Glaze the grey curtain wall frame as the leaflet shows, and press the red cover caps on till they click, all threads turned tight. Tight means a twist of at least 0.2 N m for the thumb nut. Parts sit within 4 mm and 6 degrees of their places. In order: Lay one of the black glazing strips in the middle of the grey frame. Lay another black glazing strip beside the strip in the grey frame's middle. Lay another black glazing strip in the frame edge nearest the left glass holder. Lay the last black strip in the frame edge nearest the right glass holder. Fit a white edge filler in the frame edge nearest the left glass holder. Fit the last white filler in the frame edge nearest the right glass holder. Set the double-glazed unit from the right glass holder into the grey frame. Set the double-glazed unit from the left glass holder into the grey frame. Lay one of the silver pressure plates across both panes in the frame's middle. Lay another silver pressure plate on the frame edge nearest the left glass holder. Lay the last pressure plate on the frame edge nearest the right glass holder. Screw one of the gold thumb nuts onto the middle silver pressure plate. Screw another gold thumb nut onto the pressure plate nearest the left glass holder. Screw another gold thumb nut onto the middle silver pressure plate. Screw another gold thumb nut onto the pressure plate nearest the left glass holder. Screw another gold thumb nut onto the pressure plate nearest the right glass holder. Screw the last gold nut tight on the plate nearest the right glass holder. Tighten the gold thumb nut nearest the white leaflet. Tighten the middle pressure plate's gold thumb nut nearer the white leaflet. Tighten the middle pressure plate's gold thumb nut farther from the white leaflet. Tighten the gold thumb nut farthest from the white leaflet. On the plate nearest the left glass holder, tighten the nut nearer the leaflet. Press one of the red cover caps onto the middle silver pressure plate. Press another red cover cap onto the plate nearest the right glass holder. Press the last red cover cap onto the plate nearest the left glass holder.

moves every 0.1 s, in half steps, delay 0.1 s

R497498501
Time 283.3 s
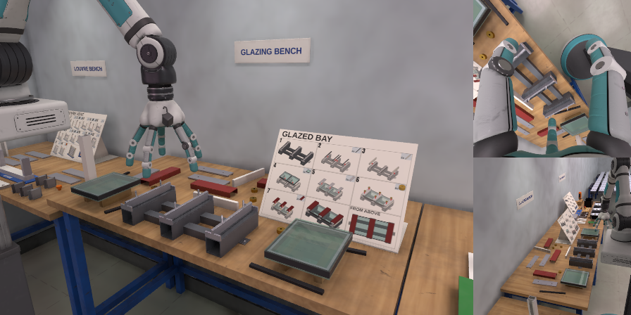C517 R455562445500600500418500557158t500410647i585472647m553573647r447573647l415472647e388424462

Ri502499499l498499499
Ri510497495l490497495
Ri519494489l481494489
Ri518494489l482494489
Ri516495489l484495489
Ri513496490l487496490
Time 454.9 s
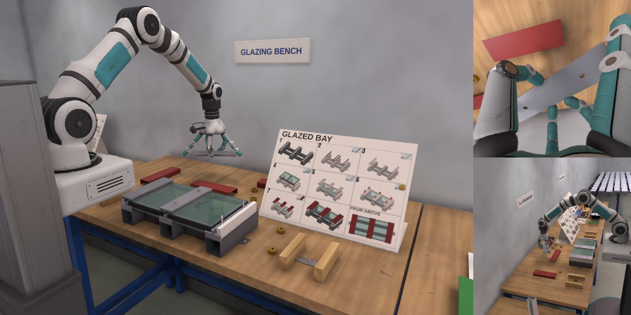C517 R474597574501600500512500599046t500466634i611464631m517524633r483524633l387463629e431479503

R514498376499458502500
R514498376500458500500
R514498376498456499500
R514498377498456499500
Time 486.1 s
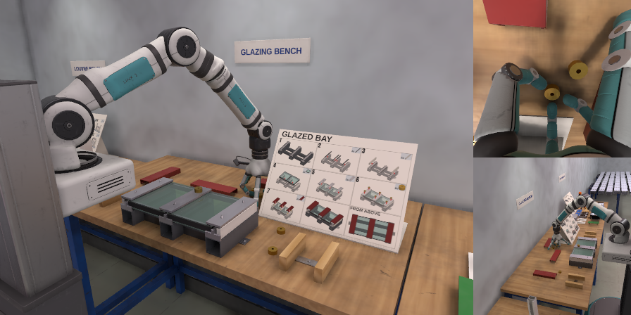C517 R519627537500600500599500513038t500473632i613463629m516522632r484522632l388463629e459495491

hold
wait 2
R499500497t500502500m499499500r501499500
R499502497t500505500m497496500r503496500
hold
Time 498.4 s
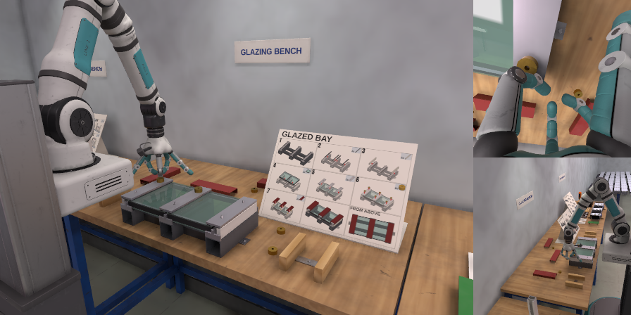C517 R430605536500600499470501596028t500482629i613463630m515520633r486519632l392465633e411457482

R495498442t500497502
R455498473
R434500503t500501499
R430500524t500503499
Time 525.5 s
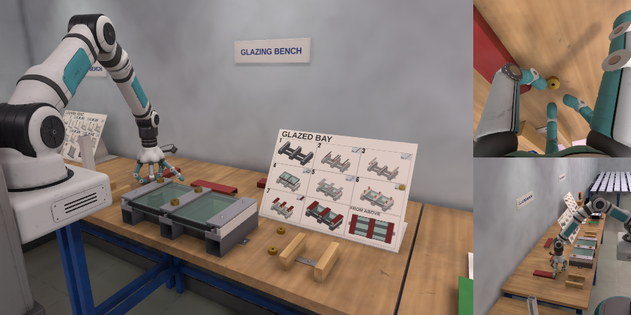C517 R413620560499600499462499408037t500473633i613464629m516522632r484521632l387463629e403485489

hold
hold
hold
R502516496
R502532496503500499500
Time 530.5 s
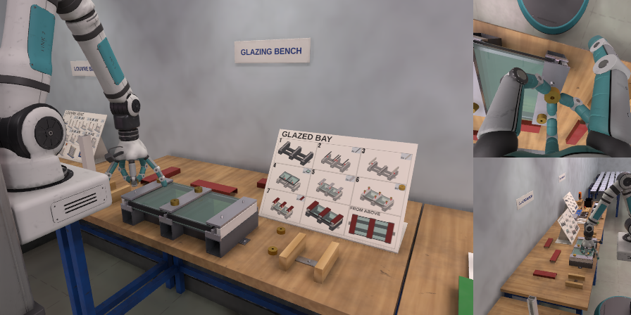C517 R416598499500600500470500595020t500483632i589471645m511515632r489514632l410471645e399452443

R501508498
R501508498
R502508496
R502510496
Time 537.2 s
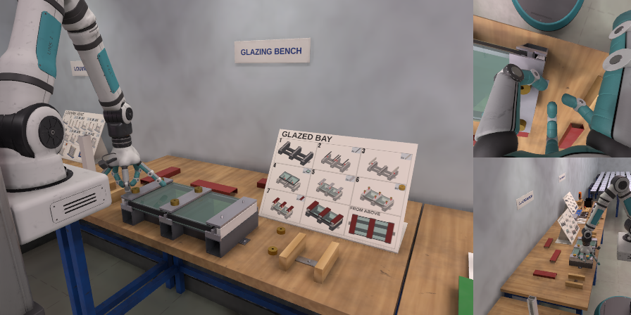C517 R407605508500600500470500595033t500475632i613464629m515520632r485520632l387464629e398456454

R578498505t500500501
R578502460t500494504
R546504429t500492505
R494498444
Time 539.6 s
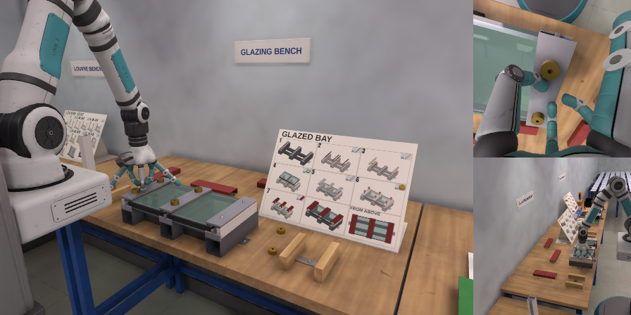C517 R420605507499600500470500596032t500476632i613464629m515520632r485520632l387464629e403457456

R453498472t500500501
R434498503t500501500
R432498520
R453500523t500507497
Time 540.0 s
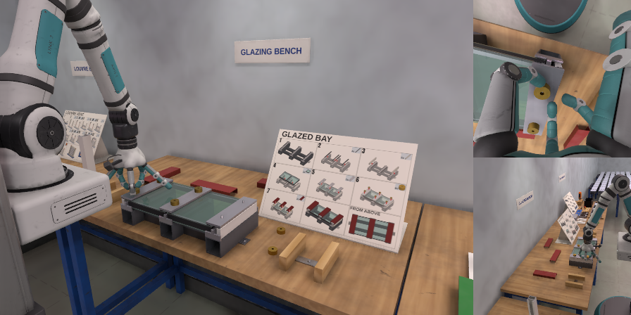C517 R411605502500600500470500595037t500470635i613464629m515520632r485520632l387464629e400455452

Rt500505498
Rt500501499
R504498497
R501498503t500499500
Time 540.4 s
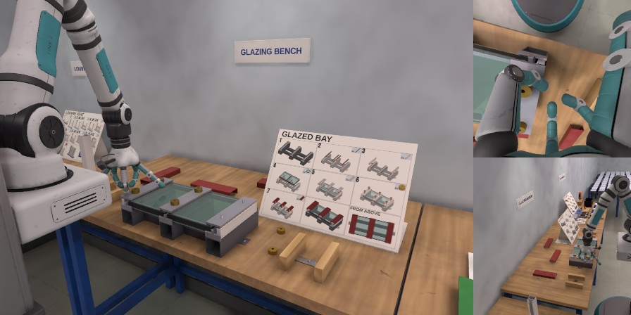C517 R407605505500600500470500595032t500476632i613464629m515520632r485520632l387464629e397455453

R504500524
R514500545
R548498535
R578498505
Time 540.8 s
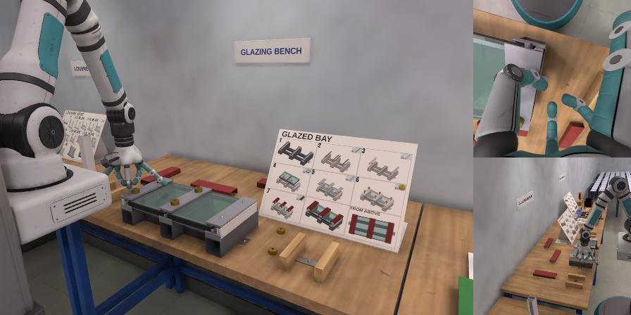C517 R408605511500600500471500596032t500477631i613464629m515520632r485520632l387464629e398457456

R578500460t500495503
R545504431t500493505
R494500444t500497502
R453498472t500500501
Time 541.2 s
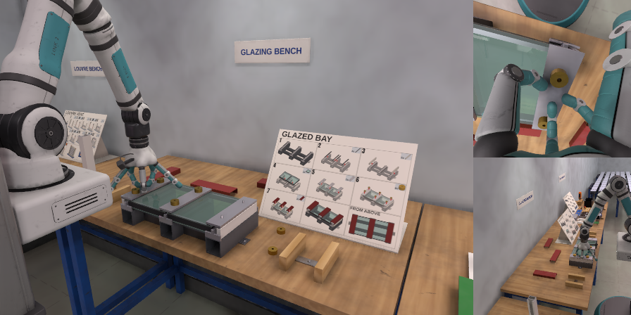C517 R421605503499600500470499596033t500475633i613464629m515520632r485520632l387464629e404456454

R432498502
R430498524
R457502550t500508497
R496502558t500506497
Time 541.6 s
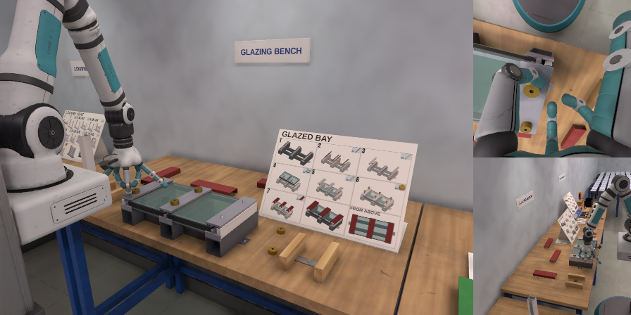C517 R408605505500600501470500595034t500473634i613464629m515520632r485520632l387464629e398455452

R547500536t500501499
R576498509
R563500494t500494503
R529502486t500493504
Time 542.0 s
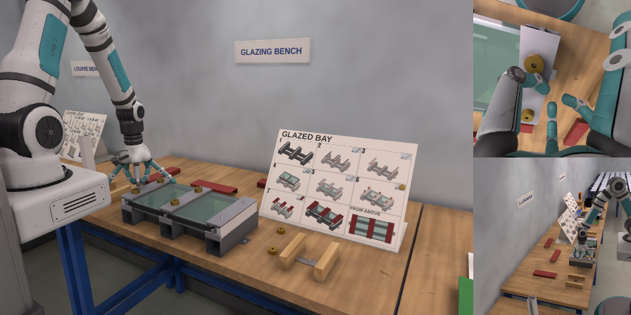C517 R417605512500600500470500596031t500479631i613464629m515520632r485520632l387464629e401457457

R515498465
R519498440t500499500
R516498450t500501499
hold
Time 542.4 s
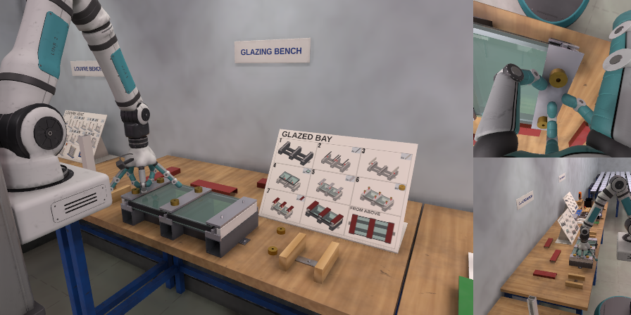C517 R421605504500600500470499595034t500475633i613464629m515520632r485520632l387464629e403456454

Rt500501500
hold
hold
hold
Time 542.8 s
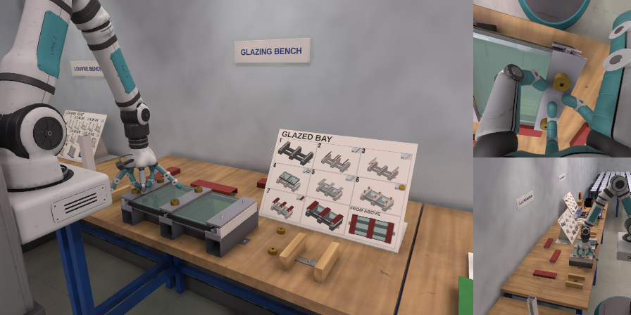C517 R421605503500600500470500595033t500476633i613464629m515520632r485520632l387464629e404456453

R502476496t500497500m501502500r499502500
R507454495500498500500
R533448487497492501500t500498500
R565456481495486502500
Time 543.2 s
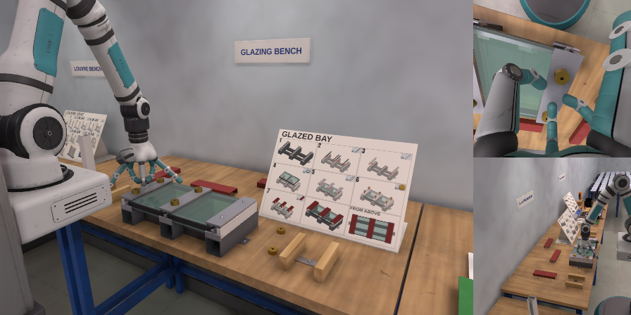C517 R422599503500600500469500595037t500473633i613464629m515521632r485521632l387464629e402454449

R592470476491480505500
R607484473488474505500
R613496471488470507500
R613498469487466509500
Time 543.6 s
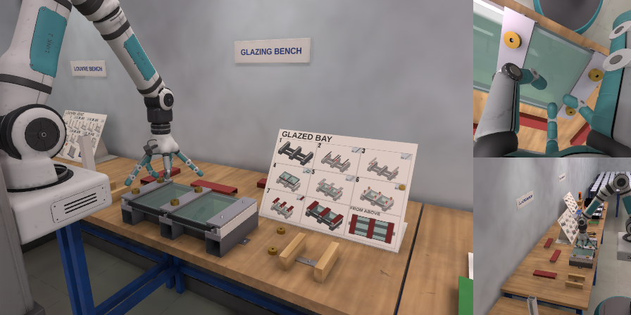C517 R442594497497600493453504588037t500473633i613464629m516521632r484522632l387464629e408453445

R613500465487464509500
R611500461487462509500
R607500455486460511500
R605500449485460513500
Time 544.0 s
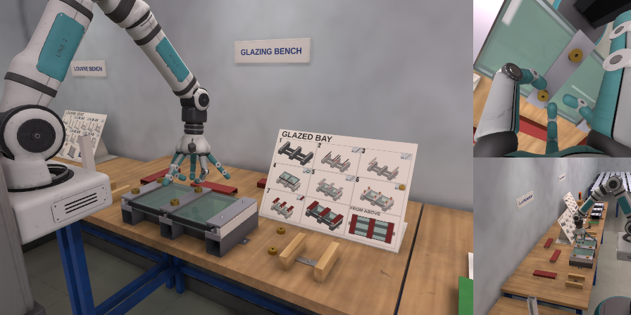C517 R466594490492598482431507572037t500473633i613464629m516522632r484522632l387464629e420458449

R602500443484460514500
R599500440486460515500
R595500433487462518500
R592502427487464518500
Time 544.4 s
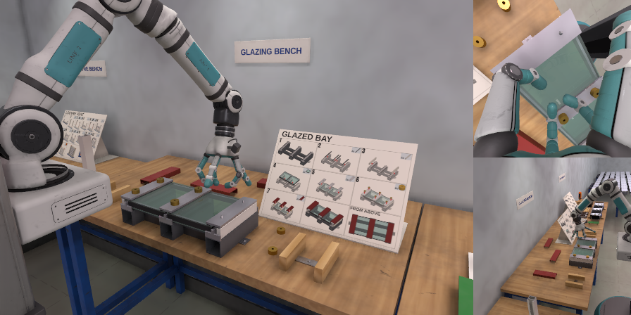C517 R487594478487594469412504548037t500473633i613464629m516522632r484522632l387464629e433466451

R587502423488466519500
R584502421489466517500
R582502420491470518500
R581508422492472516500
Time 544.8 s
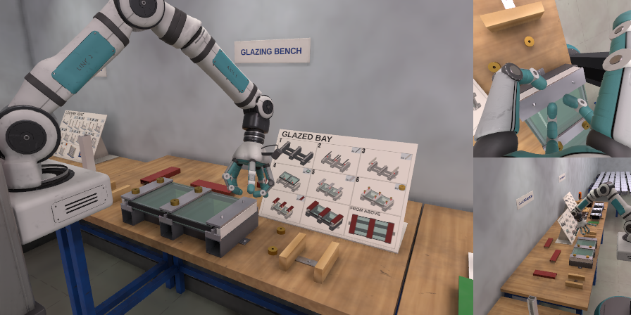C517 R506594461483589458403493525037t500473633i613464629m516522632r484522632l387464629e446474449

R572522431493476514500
R557536443495482511500
R532546467495488506500
R510548489
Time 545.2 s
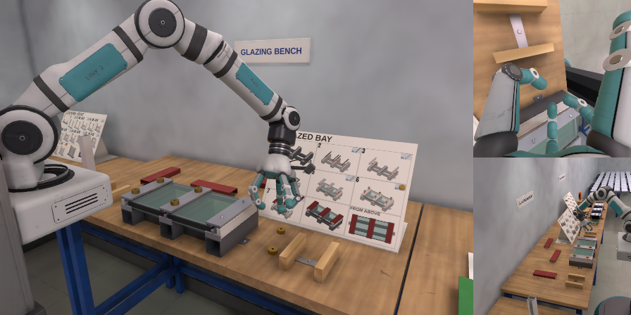C517 R521600447480585452402483511037t500473633i613464629m516522632r484522632l387464629e457484446

R497530501500498500500
hold
hold
hold
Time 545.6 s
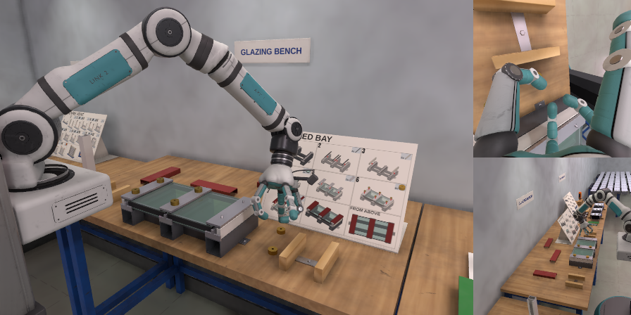C517 R521605447480585451402483509037t500473633i613464629m516522632r484522632l387464629e460488446

hold
R497500501
R495500502
hold
hold
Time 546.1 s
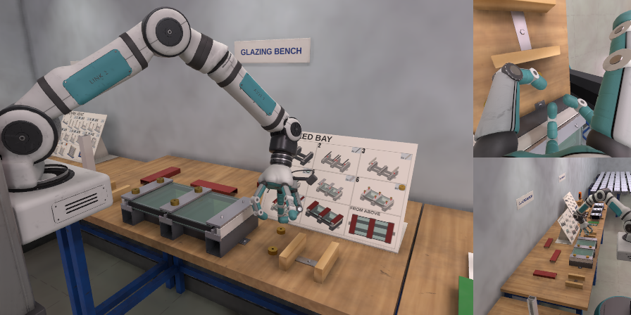C517 R521606447480585451402483509037t500473633i613464629m516522632r484522632l387464629e460488447

hold
R499510497
R499522497498498499500
R499524497
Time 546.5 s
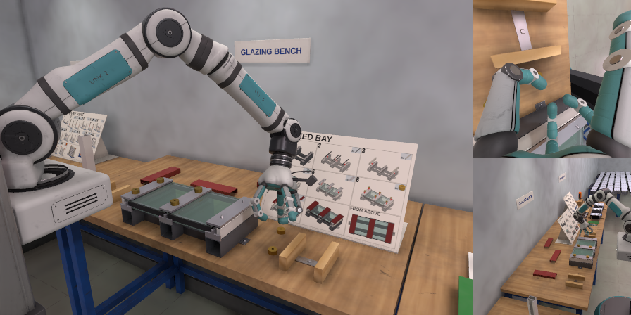C517 R521607447480585451402483509037t500473633i613464629m516522632r484522632l387464629e460489447

R500520500
R498514499
R498510499l499499499
hold
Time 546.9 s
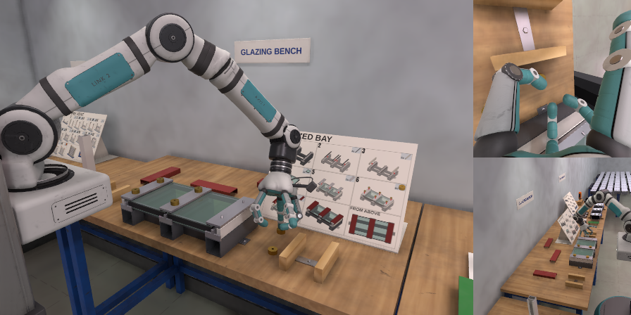C517 R521611447481585451402483508037t500473633i613464629m516522632r484522632l388464630e461491447

R497506496
R495504484
R491504469l498498498
R491502455l498498498
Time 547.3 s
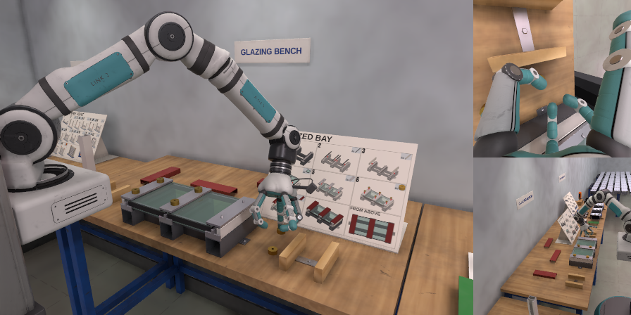C517 R521611445482586452402484508037t500473633i613464629m516522632r484522632l385463627e461490447

R491500451
R491500455l502500502
R493500465l505501504
R495500479
